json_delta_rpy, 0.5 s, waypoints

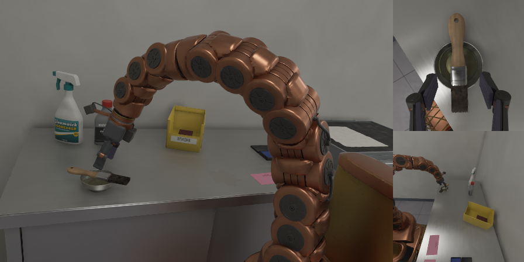R 460 -375 96, 29 -15 -94, -46 -89 0, 62. Camera 525 430 493, -36 -87 -33, -93 34 14

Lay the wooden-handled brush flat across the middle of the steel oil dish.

{"arm": {"position": {"x": 0.9, "y": 0.0, "z": 68.2}, "rotation": {"roll": 0.1, "pitch": -0.1, "yaw": 0.1}}}
